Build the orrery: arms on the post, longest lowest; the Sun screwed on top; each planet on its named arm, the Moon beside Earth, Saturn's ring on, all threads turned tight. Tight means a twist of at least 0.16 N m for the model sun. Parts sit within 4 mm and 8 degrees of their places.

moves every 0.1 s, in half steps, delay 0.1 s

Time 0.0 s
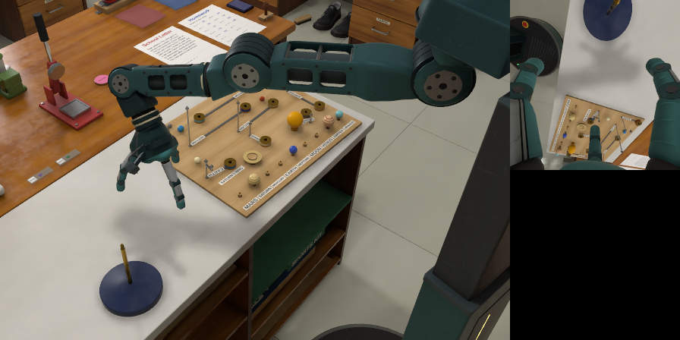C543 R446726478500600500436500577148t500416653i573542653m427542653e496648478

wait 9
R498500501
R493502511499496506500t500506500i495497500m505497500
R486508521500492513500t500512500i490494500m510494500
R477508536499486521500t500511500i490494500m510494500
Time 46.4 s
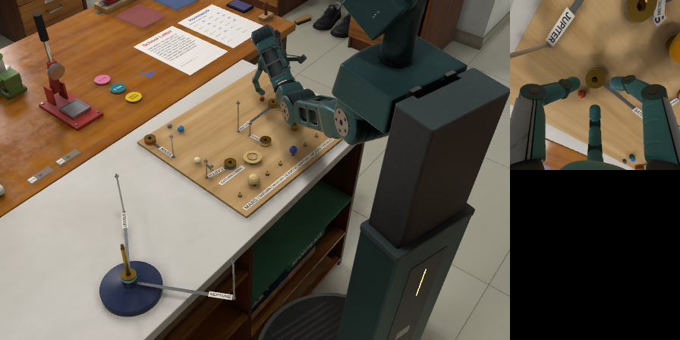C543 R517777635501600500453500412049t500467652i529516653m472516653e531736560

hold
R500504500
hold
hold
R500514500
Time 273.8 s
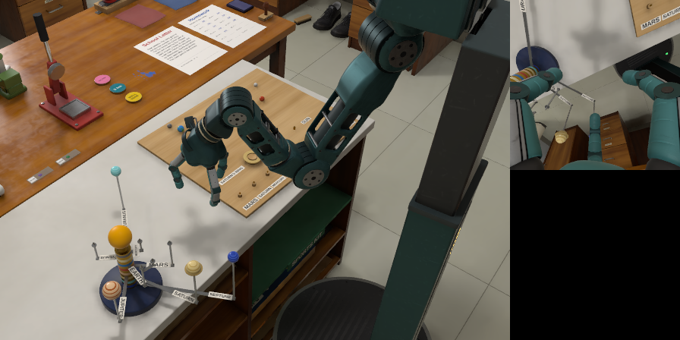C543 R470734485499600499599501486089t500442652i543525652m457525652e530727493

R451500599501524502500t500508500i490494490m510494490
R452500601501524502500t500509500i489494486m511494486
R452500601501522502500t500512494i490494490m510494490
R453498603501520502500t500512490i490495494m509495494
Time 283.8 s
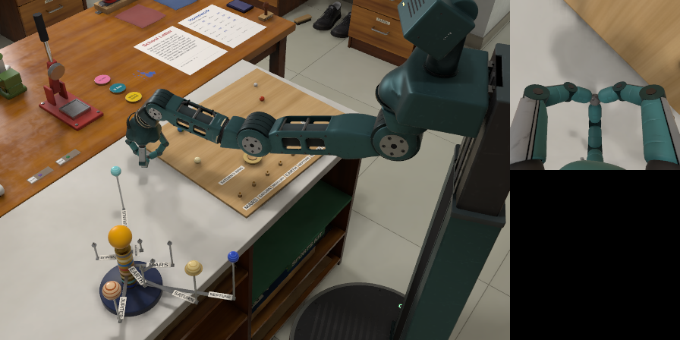C543 R424780555497600501585503447012t500486636i512507636m488507636e502728522

hold
hold
hold
R499484492
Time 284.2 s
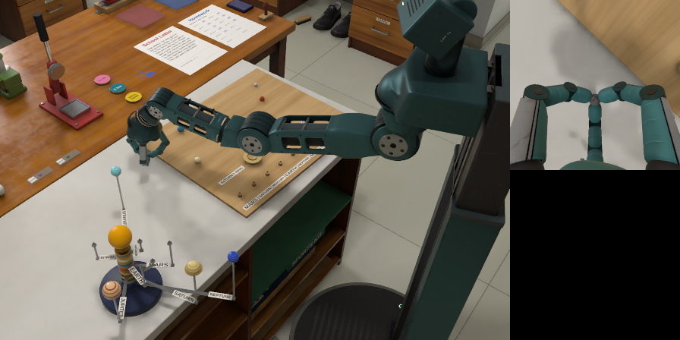C543 R424780556497600501585503447012t500486636i512507636m488507636e502728522

R502464482500502500500
R504448457500504500500
R506442435500506500500
R507440421500508500500
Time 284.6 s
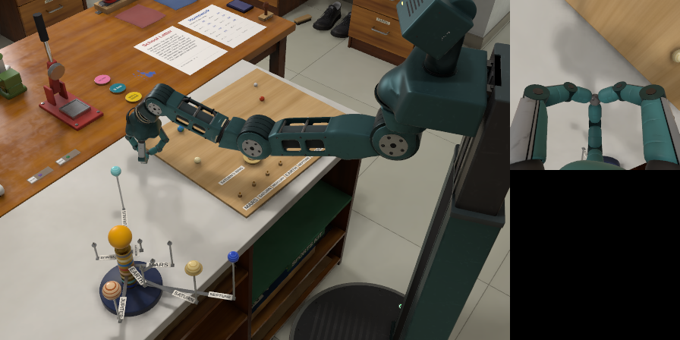C543 R424773551496600501584504446012t500486636i512507636m488507636e502730520

R508442415500508498500
R510446411500508498500
R509448409500510498500
R511450407500510498500
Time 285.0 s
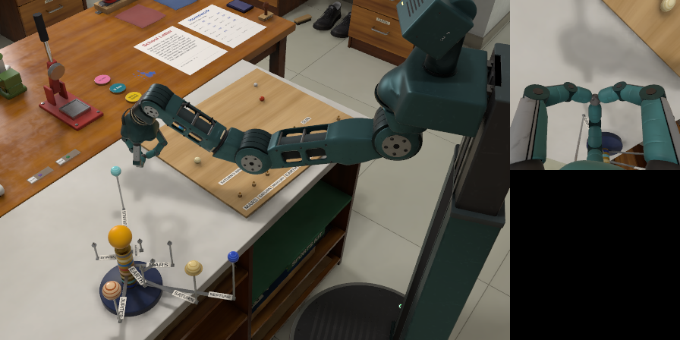C543 R426761533496600502581504441012t500486636i512507636m488507636e501733509

R511450407500510500500
R513454406500510500500
R513458404500510498500
R513458404500510498500
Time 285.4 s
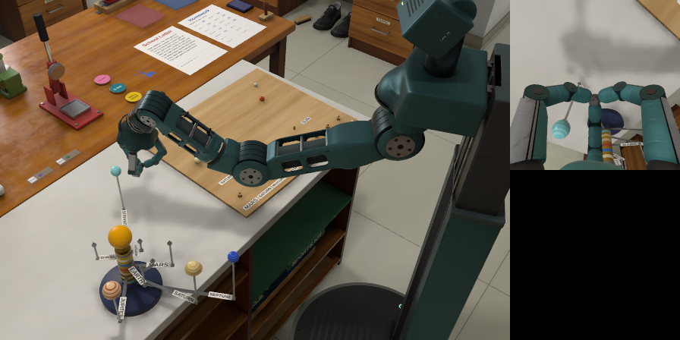C543 R429750513496600502576504435012t500486636i512507636m488507636e498731497

R513460402500510498500
R513464402498510498500
R515466402498512500500
R515470400500512500500
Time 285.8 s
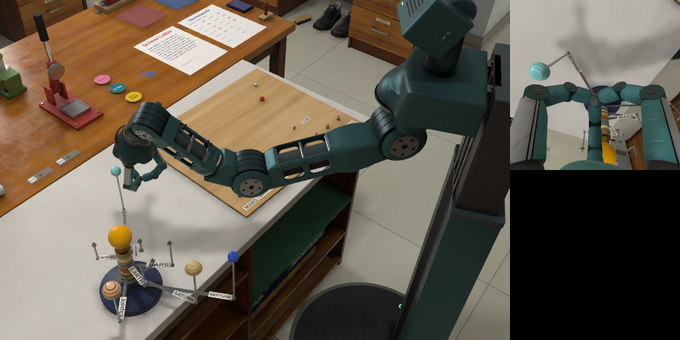C543 R432742492497600502571503429012t500486636i512507636m488507636e497726484

R515474398500512500500
R513484400500512498500
R511494405500510498500
R510508417500508500500
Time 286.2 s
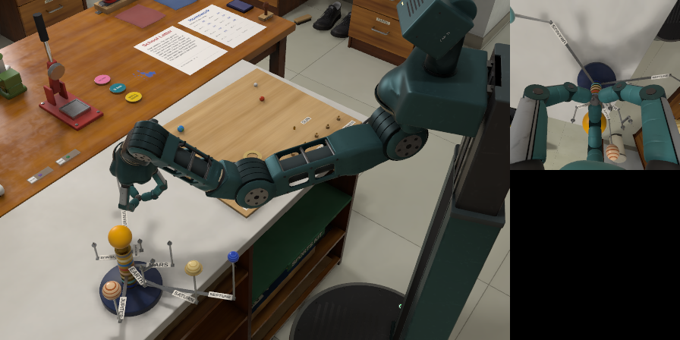C543 R435736470497600502564503423012t500486636i512507636m488507636e498719470

R510522431500508500500
R508532453500506500500
R503536472
R501532486
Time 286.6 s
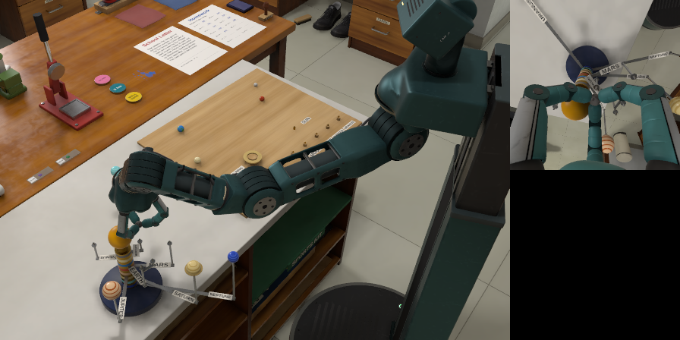C543 R437740455498600503559504419012t500486636i512507636m488507636e501718461

R502524496
R500512500
R500504500
R500500500500502500500
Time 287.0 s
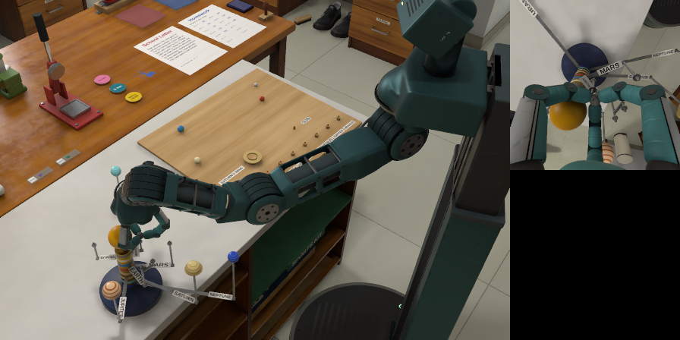C543 R437746453497600503559504419012t500486636i512507636m488507636e502721460

Rt500502499i496497497m504497497
hold
R500500502
R498502502500496500500
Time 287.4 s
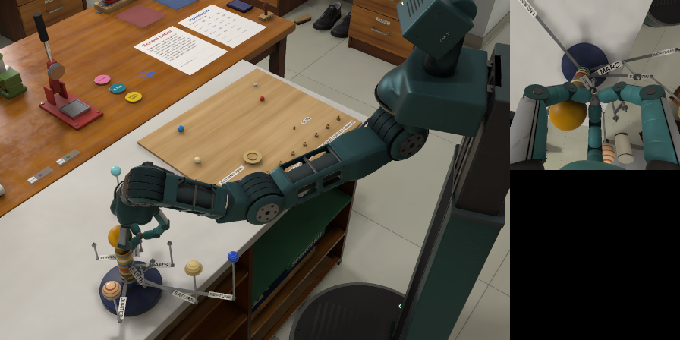C543 R437746453497600503558504419012t500486636i512507636m488507636e502721460

R498504504500494500500
R498504504500494500500
R496504502500494500500
R498502502
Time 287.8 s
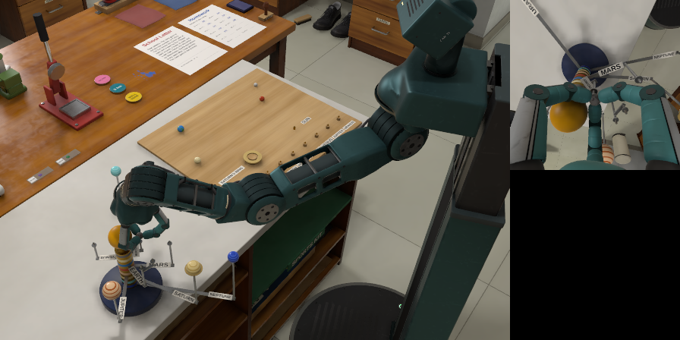C543 R437746453497600503561504421012t500486636i512507635m488507636e502722460

R500502502500498500500
hold
hold
hold
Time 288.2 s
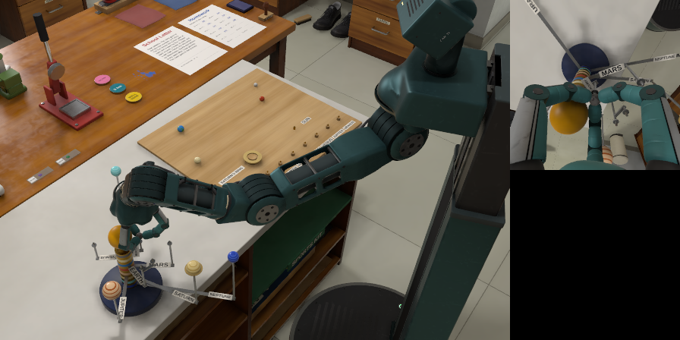C543 R436747454497600503563504422012t500486636i512507635m488507636e502722461

R500500500
R500502500
R500504500
R500506500
R500506500
R500506500
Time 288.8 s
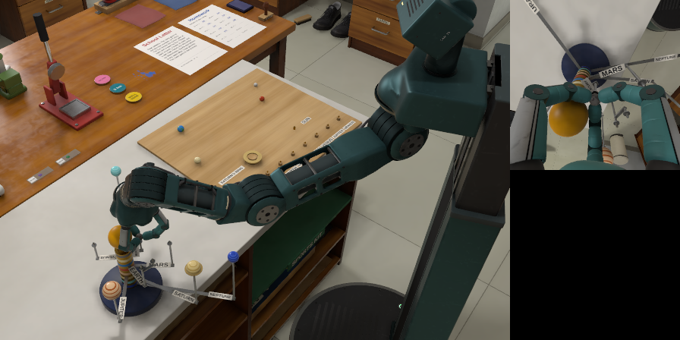C543 R436748454497600503563504422012t500486636i512507635m488507636e502723461

R500506500
R500508500i497497498m504497498
Ri497497498m504497498
Ri497497497m504497497
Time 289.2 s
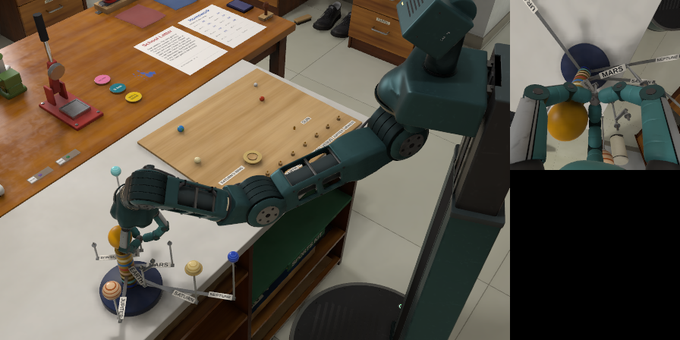C543 R436749454497600503563504422012t500486636i512507636m488507636e502724461

Ri496497497m504497497
Ri497497498m504497497
Rt500502499i497497498m503497498
Rt500501500i499499500m501499500
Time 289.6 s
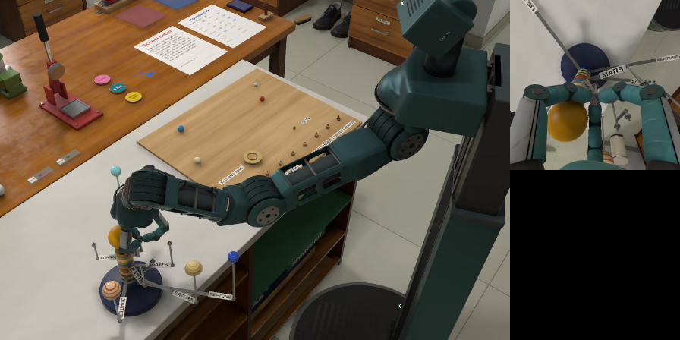C543 R436749454497600503563504422012t500486636i512507636m488507636e502724461

Rt500499500i501500500m499500500
Rt500498500m499501500
Ri502501499m498501499
Rt500497499i502501499m498501499
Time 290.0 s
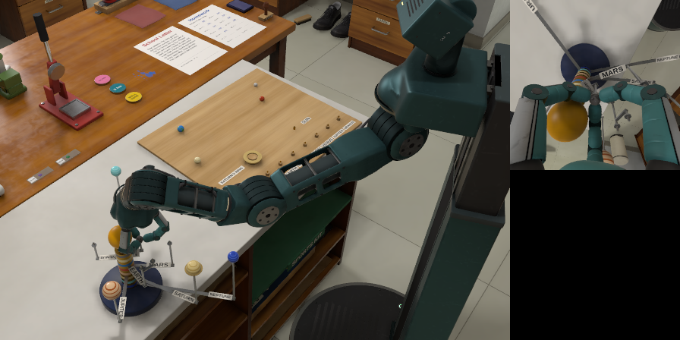C543 R436749454497600503563504422015t500484636i513508636m487508636e502724461

Rt500497500i503502500m497502500
hold
hold
Rt500499500
Ri501500501
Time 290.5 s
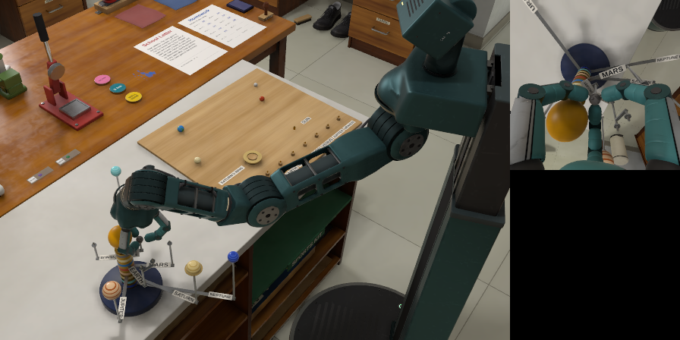C543 R436749454497600503563504422022t500481636i517510636m484509636e502724461

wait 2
R500480500t500495500i504502500m495503500
R498456504
R496436520500504500500
R494430543500508500500i502501500
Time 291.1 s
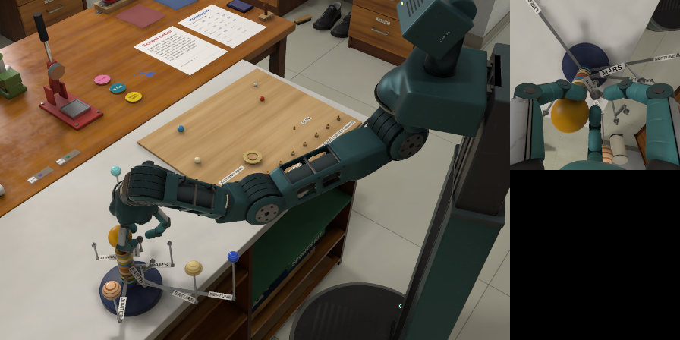C543 R436745454497600503563504422029t500477636i519511636m480511636e501721461

R491450571498514500500
R489480597498518498500
R490504609500520498500
R494516609500522500500
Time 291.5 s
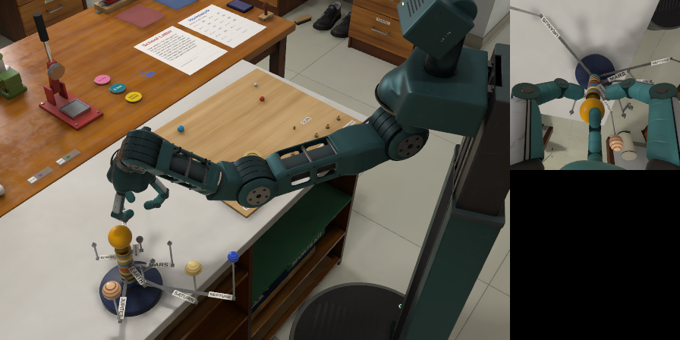C543 R434735468498600502555503417033t500475636i521512636m479512636e497715468

R500524606500522500500
R504530606500520500500
R508532604500520500500
R512536603500520498500
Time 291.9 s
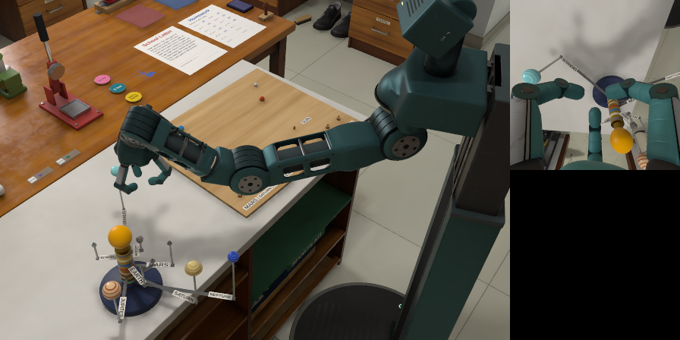C543 R434739492498600502541502409033t500475636i521512636m479512636e495720482

R516540603500520498500
R519540601500520500500
R523542598500522500500
R527546596500520500500
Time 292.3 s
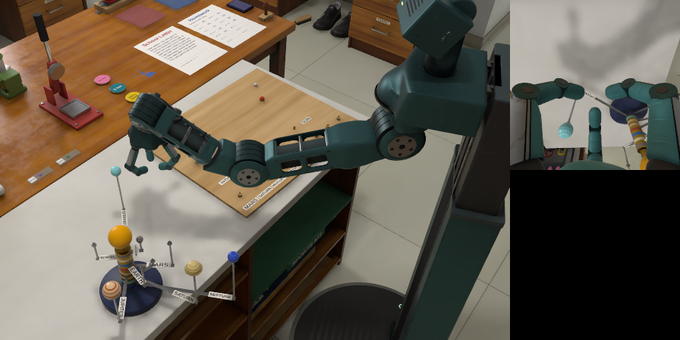C543 R437748514499600501527501404033t500475636i521512636m479512636e497727495

R531548594500520500500
R533550591500520500500
R536550589500520500500
R538554587500518498500
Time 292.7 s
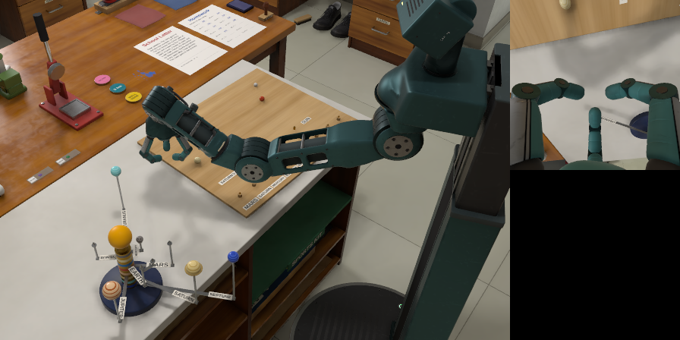C543 R443758534499600501511501401033t500475636i521512636m479512636e501735507

R540556583500518498500
R541558576500518500500
R538554565500516500500
R533552553500512500500
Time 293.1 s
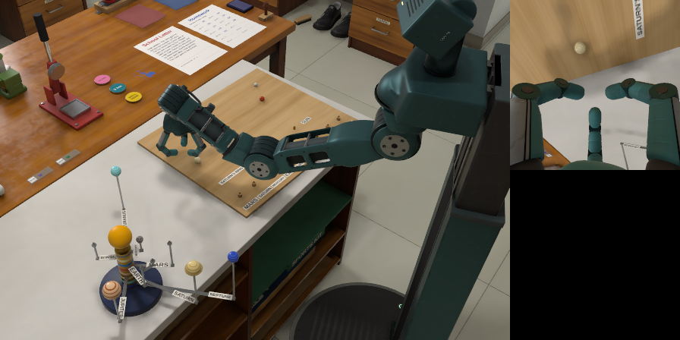C543 R452770552500600500498500400033t500475636i521512636m479512636e507743516

R526546540500510500500
R519540528500508500500
R512532517
R507524509
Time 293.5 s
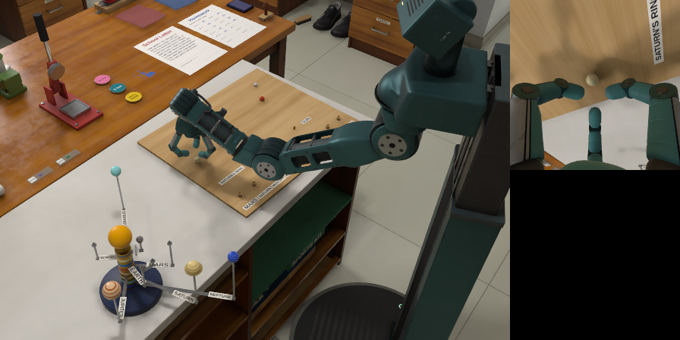C543 R458780562500600500490500401033t500475636i521512636m479512636e512748521

R502512504
R500504500
hold
hold
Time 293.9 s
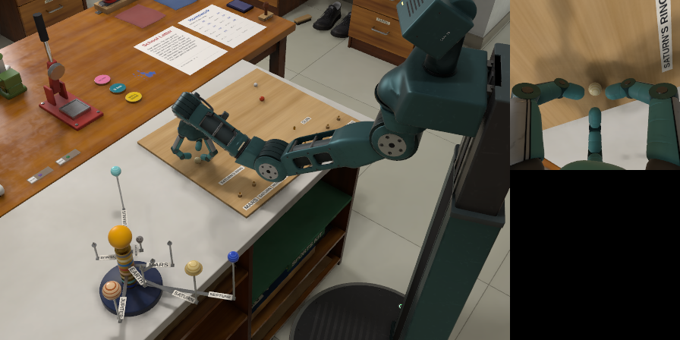C543 R459784563500600500489500401033t500475636i521512636m479512636e514749521

R500510500500502500500
R502522500
R502528500
R500526500
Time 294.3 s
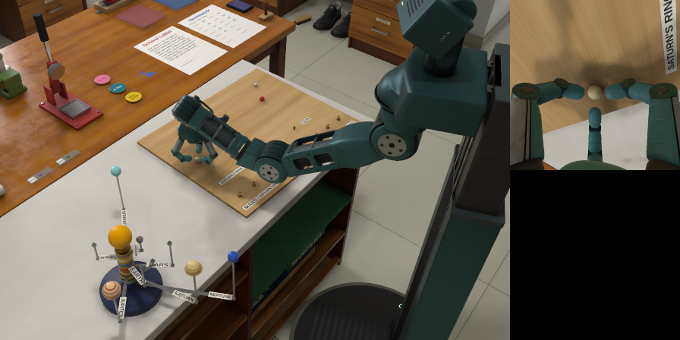C543 R459787563500600500488500401033t500475636i521512636m479512636e514750521

R500520500
R500514500
hold
hold
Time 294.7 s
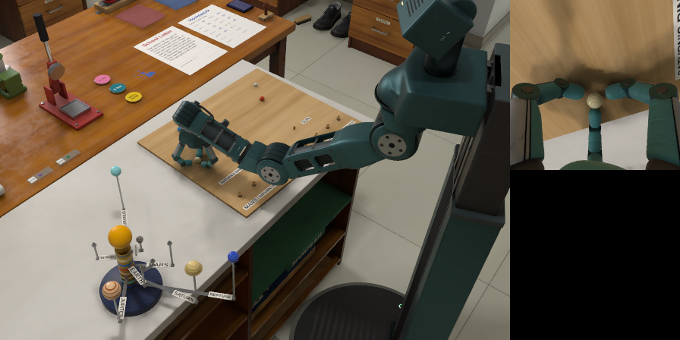C543 R459791563500600500488500401033t500475636i521512636m479512636e515752520

hold
Rt500506500i496498500m504498500
hold
Ri496498500m504498500
Rt500503500i496497500m504498500
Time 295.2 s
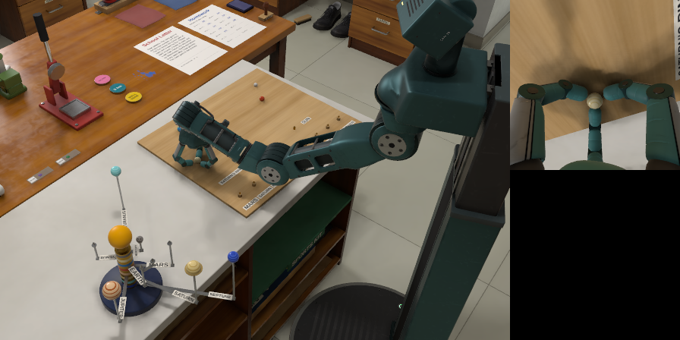C543 R459791563500600500488500401025t500481636i518510636m482511636e515752520

Rt500503500i496498500m504498500
Rt500503500i496497500m504498500
Rt500499500i499500500m501500500
Rt500500499i497498498m503499498
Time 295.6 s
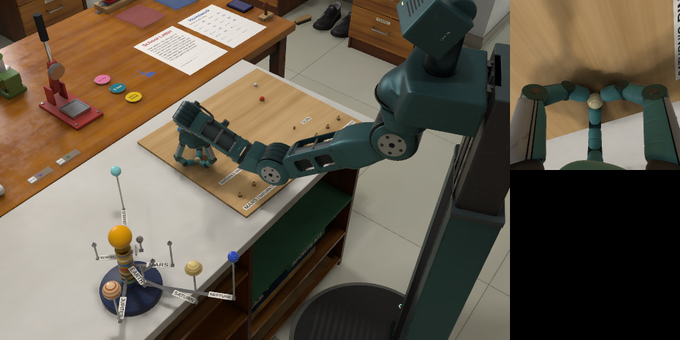C543 R459791563500600500488500401018t500483637i515509637m485509637e515752520

Rt500502498i496497497m504498497
hold
Rt500503499m504497498
hold
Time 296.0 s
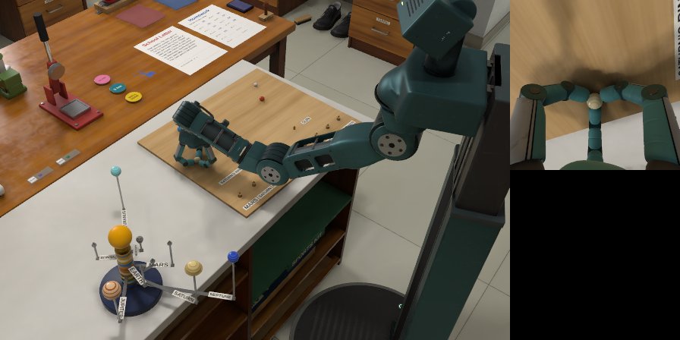C543 R459791563500600500488500401017t500483636i514508636m485509636e515752520

hold
R500480500
R498456496500498500500
R487430487500488502500i496497497
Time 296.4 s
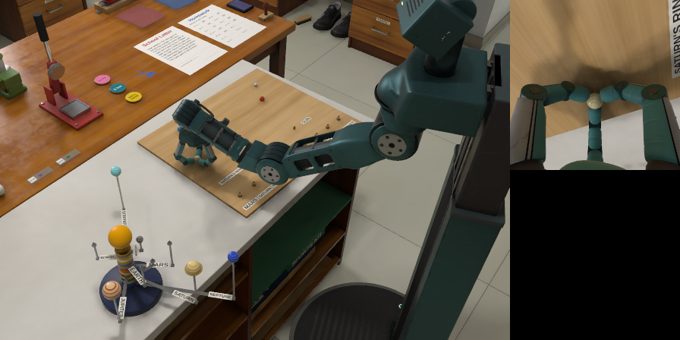C543 R459788563500600500488500401017t500483636i514508636m485508636e515751520

R475418472500476500500
R466418461500468500500
R460428456500464500500
R457436454500462500500
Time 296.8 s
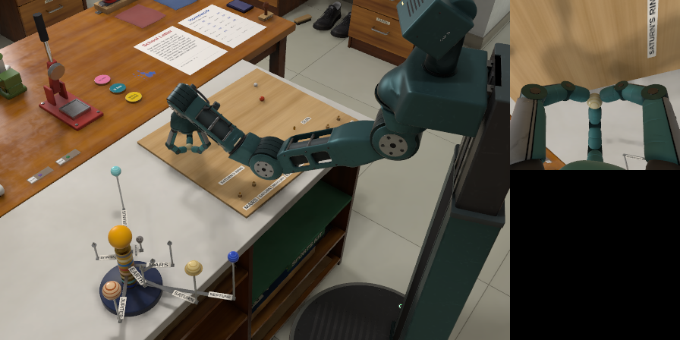C543 R453771556500600500507500400017t500483636i514508636m485508636e510746519

R457442454500462500500
R455448452500462500500
R455450450500462500500
R457452450500462500500
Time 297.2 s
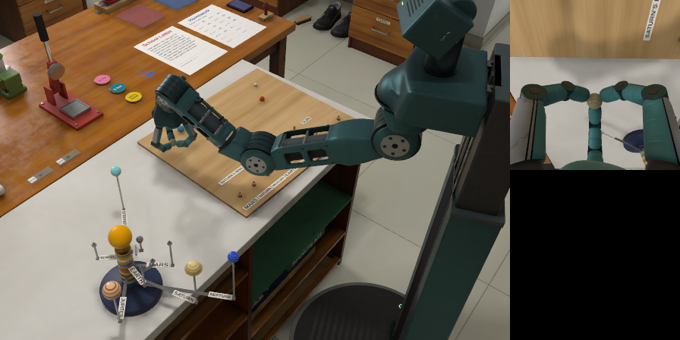C543 R444759546500600500535500406017t500483636i514508636m485508636e504738515

R455454450500462500500
R455456448500462500500
R455456446498462502500
R455458444498462502500
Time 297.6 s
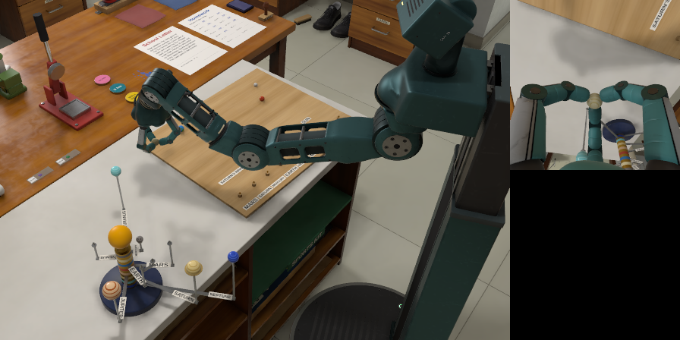C543 R434749535500600500561500420017t500483636i514508636m485508636e499729510

R455460444500462500500i497497498m504497497
R455462446500464500500
R457466448500466502500
R463470453500470502500
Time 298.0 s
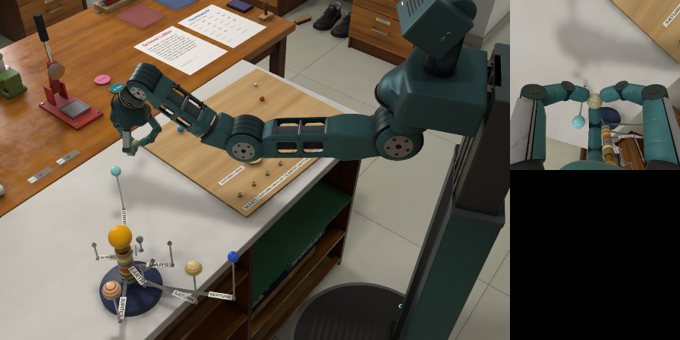C543 R424740523501600500580500440017t500483636i514508636m485508636e495717505

R470474461500476500500
R475480468498480500500
R482486476498484502500t500503498i497497498m503497497
R491492487i497497498m503497497
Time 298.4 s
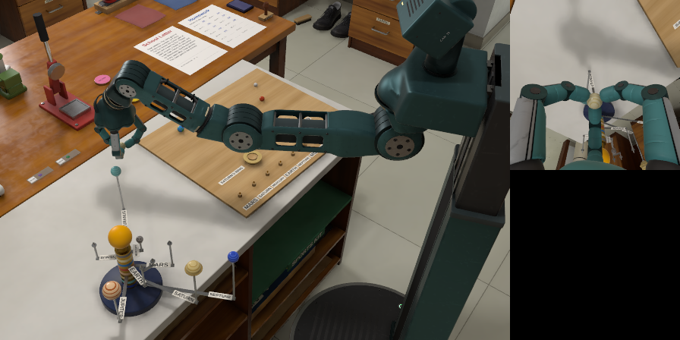C543 R418735515500600500590500455017t500483636i514508636m485508636e493706501

Ri497497498m503497498
Ri497497498m503497498
R500500500i497497498m503497498
Ri497497498m503497498 B500500501
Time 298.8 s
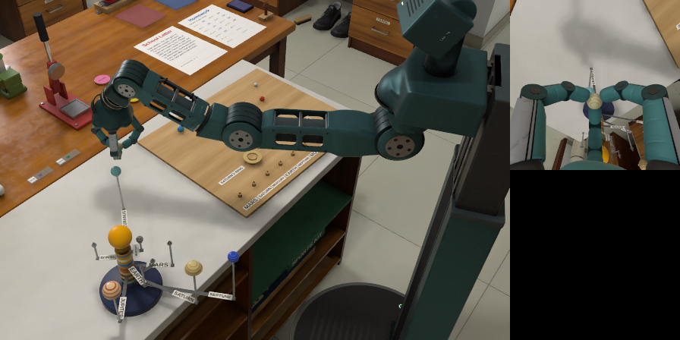C543 R417735514500600500590500457017t500483636i514508636m485508636e493705501

Ri497497498m503497498 B501500509
Ri497497498m503496498 B504500525
R500502496i497497498m503496498 B507500544
R498502494i497497498m503496498 B509500559
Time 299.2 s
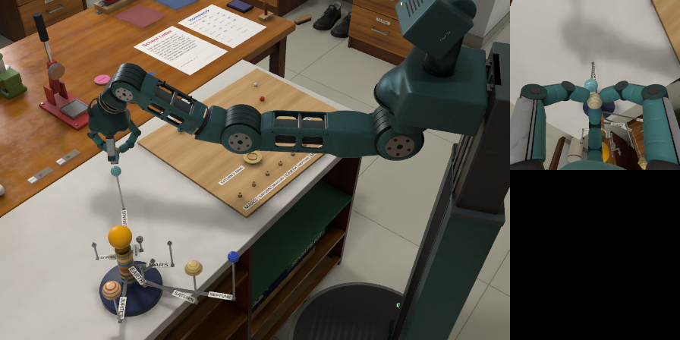C543 R415734507499600500592501461017t500483636i514508636m485509636e492705498

Ri497497499m503496498 B510501568
R500500496502498500500i497497499m503496498 B510501571
Ri497497498m503496498 B510501567
R502498500500500500500i497497498m503496498 B509501557
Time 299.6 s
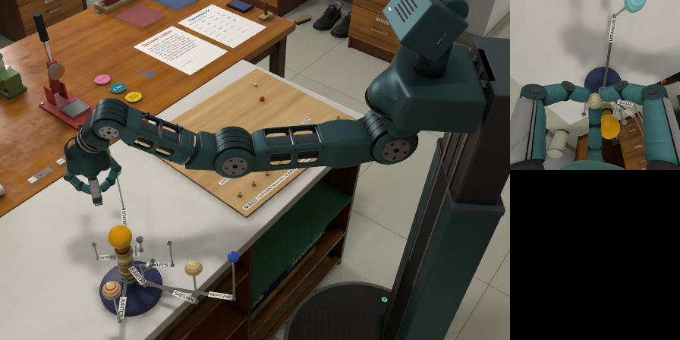C543 R411735471500600500598500480017t500483636i514508637m485508636e488705479

R499498504i497497497m503496497 B507500544
Ri497497498m503496498 B504500526
R501500504i497497498m503496498
R500498506i497497498m503496498
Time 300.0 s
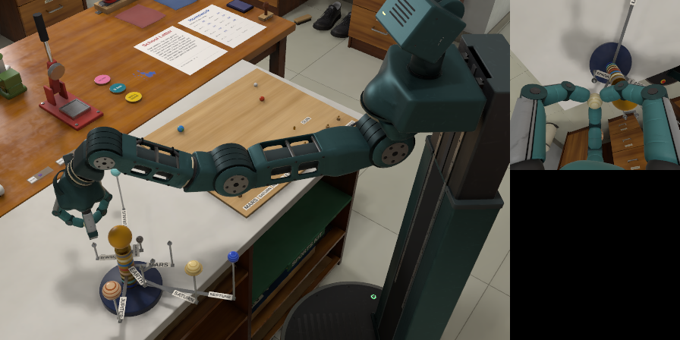C543 R411735451500600500600500491017t500483636i514508636m485508636e487705466

Ri497497498m503496498
Ri497497498m503496498
Ri497497498m503496498
Ri497497498m503496498
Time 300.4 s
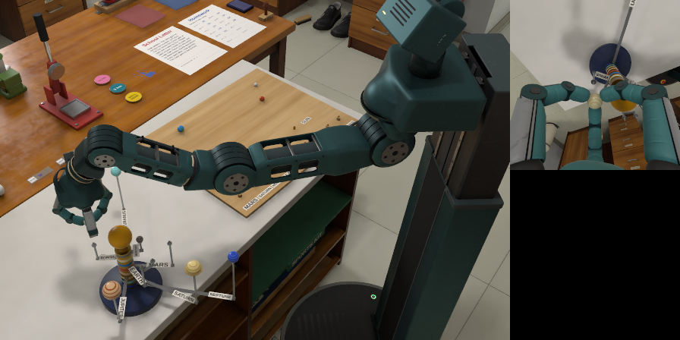C543 R411735453500600500600500490017t500483636i514508637m485508636e487705466

Ri497497498m503496498
Ri497497498m503496498
Ri497497497m503496497
Ri497497497m503496497
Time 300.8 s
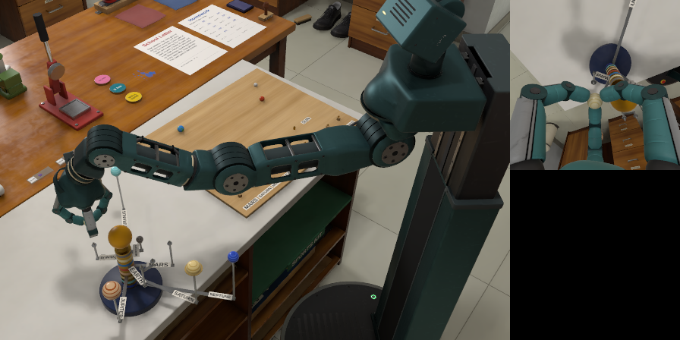C543 R411735453500600500600500490017t500483636i514508637m485508636e487705466

R500506498i497497498m503496498
R502522492i497497498m503496498
R500534490i497497498m503496498
R500540492500498498500i497497498m503496498
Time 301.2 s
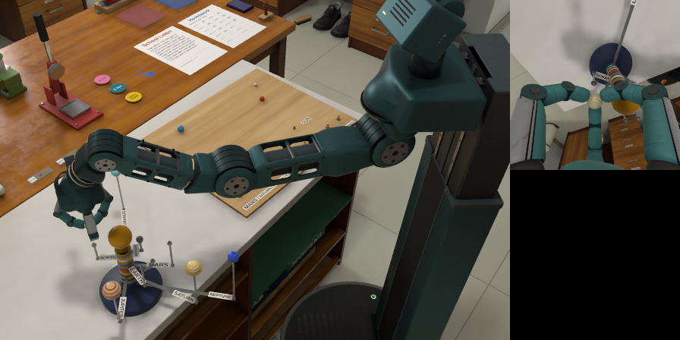C543 R411738452500600500600500490017t500483636i514508636m485508636e487707466

R501536496i497497498m503496498
R500528498i497497498m503496498
R500516500i497497498m503496498
Ri497497498m503496498
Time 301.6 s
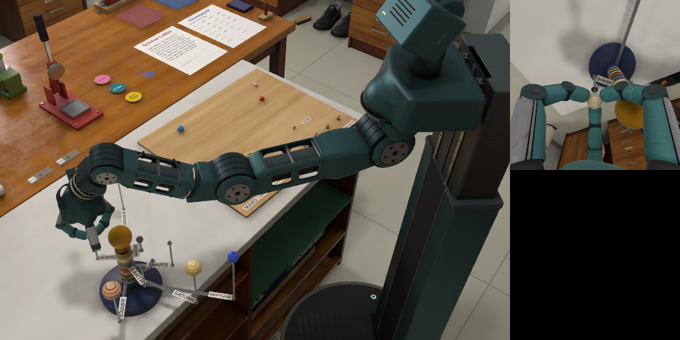C543 R411745451501600500600499491017t500483636i514508636m485508636e488711465

R500500500i497497498m503496498
R500500500i497497498m503496498
Ri497497498m503496497
Ri497497498m503496497
R500504498i497497498m503496497
